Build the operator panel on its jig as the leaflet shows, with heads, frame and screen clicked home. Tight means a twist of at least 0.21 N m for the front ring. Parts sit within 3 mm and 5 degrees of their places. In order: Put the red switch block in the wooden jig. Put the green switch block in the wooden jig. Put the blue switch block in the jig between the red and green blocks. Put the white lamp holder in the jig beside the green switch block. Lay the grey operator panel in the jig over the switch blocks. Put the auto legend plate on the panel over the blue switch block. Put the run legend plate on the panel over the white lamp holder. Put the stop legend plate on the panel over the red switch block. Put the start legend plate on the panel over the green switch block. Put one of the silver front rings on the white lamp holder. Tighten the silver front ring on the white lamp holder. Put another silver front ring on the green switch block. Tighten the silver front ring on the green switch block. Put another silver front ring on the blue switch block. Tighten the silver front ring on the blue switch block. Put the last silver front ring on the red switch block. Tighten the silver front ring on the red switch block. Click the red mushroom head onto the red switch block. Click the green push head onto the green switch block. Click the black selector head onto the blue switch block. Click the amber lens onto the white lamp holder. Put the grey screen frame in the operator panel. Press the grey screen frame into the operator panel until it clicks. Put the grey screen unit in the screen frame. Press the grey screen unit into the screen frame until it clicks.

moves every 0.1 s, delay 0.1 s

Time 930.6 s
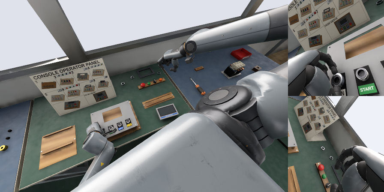C558 R531606362499600500415500553019t517522608i526570609m506544575r487540566e597509292 L433663290500600502571501430013t516474607i526433609m506456574r487460566e427615183 E467557

L498501502500549500500t503484494i499516492m500500497r500500497
L498501502500556499500t503482493i499518491m500500497r500500497e430459499
L500500503500557499500m500500497r500500497
L501501503500558499500m500500497r500500497
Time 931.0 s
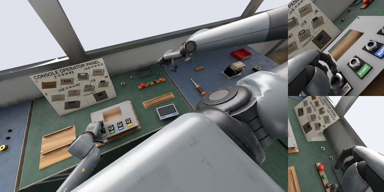C557 R531606362500600500415500553019t517522608i526570609m506544575r487540566e597509292 L433663291500600502520502402012t517474607i526434608m506456571r487460563e408605182 E467557

L501501503500552499500m500500497r500500497
L501500503500544499500
L501500502499539499500t503483493i498516491m500500497r500499498
L500500502499536499500
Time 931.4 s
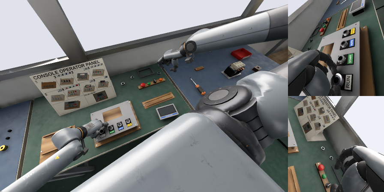C558 R531606362500600500415500553019t517522608i526570609m506544575r487540566e597509291 L434663292500600502440502420012t516474607i526434609m506456567r487460559e383582197 E467557

L500500502500536499500t503484494i499516492m500500497r500499499
L501500502500535499500i499515492m500499498r500499499
L502500502499539499500r500499499
L502500501499547499500i499515493r500499499
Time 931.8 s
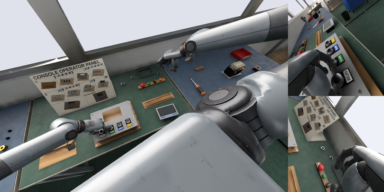C558 R531606362500600500415500553019t517522608i526570609m506544575r487540566e597509292 L434664292501600502411502454012t517474607i526434609m506455564r487458557e377567217 E467557

L503499501499553499500t502485494
L503499500499556499500e517510546
L503499500499558499500t501491497i499509496
L502499499499558500500t500498499i500502499e523504547
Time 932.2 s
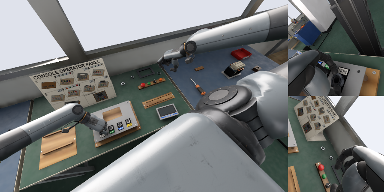C558 R531606362500600500415500553019t517522608i526570609m506544575r487540566e597509291 L436664292502600500407502537012t517474608i526434609m506455563r486457556e382570233 E467557

L502499500499541500500t500501500i500499500
L501500501499497500500t500502500i500499500
L499500501499460501500t500503500i500498499e485498472
L497500500500445501500t500503500i500498499
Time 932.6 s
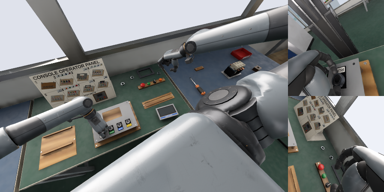C558 R530607362499600500415500553019t517522608i526570609m506544575r487540566e596509291 L435664292501600499420502560015t517475608i526432609m506455563r486457556e386572243 E467557

L497500499501443500500i500498500e481493456
L498500499501445500500
L498500500501449500500
L499500501501457500500
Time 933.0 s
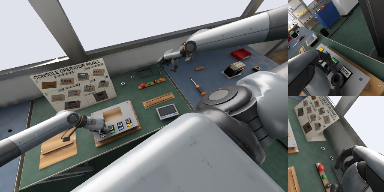C558 R531606362500600500415500553019t517522608i526570609m506544575r487540566e597509292 L435664293501600500402501482019t517477608i526430609m506455563r486457556e379568226 E467557

L500500500501464500500
L501500498501467499500m500500501r500501501e502515464
L501501497501466499500m500501505r500501505e511534452
L501501497501464500500m500502507r500501505
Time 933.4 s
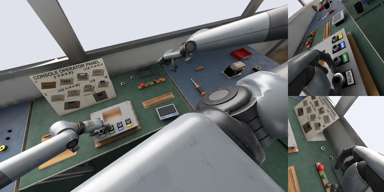C558 R531606362499600500415500553019t517522608i526570609m506544575r487540566e597509291 L434663292501600500422501438019t517477608i526430609m506455563r487458557e377569212 E467557

L501500498501463501500m500501508r500501505
L501500498501457501500m500500506r500501505
L500500498501449501500i500501500m500500504r500501505
L499500497501443502500t501495500i500505500
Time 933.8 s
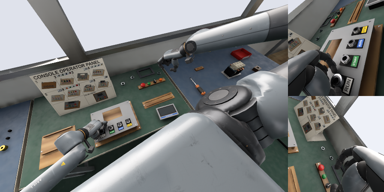C558 R531606362500600500415500553019t517522608i526570609m506544575r487540566e597509292 L434663292502600501477501403018t517477608i526430609m506456573r487460564e388588192 E467557

L499500497501442502500m500500501
L500500497501442502500t500496500i499504500
L501500498500442502500t501498499i500504498
L501500499500472502500t501491497i499510495m500500498r500500498
